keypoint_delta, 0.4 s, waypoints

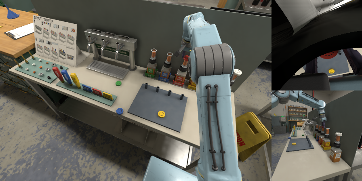R 281 444 633, 10 98 17, 84 0 -54, 47. Base. Camera 1472, 0 77 64, 100 0 0

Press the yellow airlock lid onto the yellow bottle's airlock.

R482486473492500504504500493 B500500500
